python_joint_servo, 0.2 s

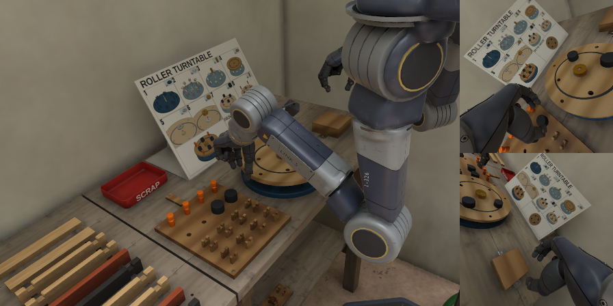R joints 35 17 -3 111 35 -106 -47, 420 -291 933, 0 0 -100, 84 54 0, 42, tips 15 18 124, 24 75 125, 6 75 125, -10 40 66, -22 39 60. L joints 61 1 -56 121 17 -87 -23, 410 176 899, 0 0 -100, -92 38 0, 42, tips 14 -18 124, 24 -75 125, 6 -75 125, -10 -40 65, -22 -39 59. Torso joints 614. Base. Camera -106 714 1413, 61 -59 -53, -74 -67 -9
right.servo_j([0.606, 0.297, -0.058, 1.933, 0.618, -1.845, -0.825])
right.gripper.move(0.042)
right.move_thumb(0.015, 0.018, 0.124)
right.move_index(0.024, 0.075, 0.125)
right.move_middle(0.006, 0.075, 0.125)
right.move_ring(-0.010, 0.040, 0.066)
right.move_little(-0.022, 0.039, 0.060)
left.servo_j([1.066, 0.022, -0.972, 2.105, 0.304, -1.526, -0.404])
left.gripper.move(0.042)
left.move_thumb(0.014, -0.018, 0.124)
left.move_index(0.024, -0.075, 0.125)
left.move_middle(0.006, -0.075, 0.125)
left.move_ring(-0.010, -0.040, 0.065)
left.move_little(-0.022, -0.039, 0.059)
torso.move(0.614)
base.move(0.000, 0.000, 0.000)

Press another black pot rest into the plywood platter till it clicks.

right.move_thumb(0.014, 0.018, 0.124)
right.move_little(-0.021, 0.039, 0.060)
left.servo_j([1.127, 0.121, -0.882, 2.022, 0.449, -1.536, -0.503])
left.move_index(0.023, -0.075, 0.125)
left.move_ring(-0.010, -0.040, 0.066)
left.move_little(-0.021, -0.039, 0.059)
